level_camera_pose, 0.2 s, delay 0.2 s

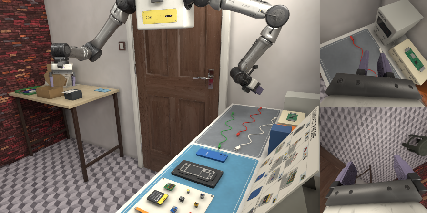R -522 244 1181, -4 98 -17, -86 -12 -50, 94. L 545 353 1276, 76 60 24, 31 -1 -95, 24. Base. Camera 523, -1 32 95, 100 5 0
R369561545496598483414488450094 L636588569576560524531499405024 B500500500

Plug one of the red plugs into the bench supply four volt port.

L648601588558561555569500427024
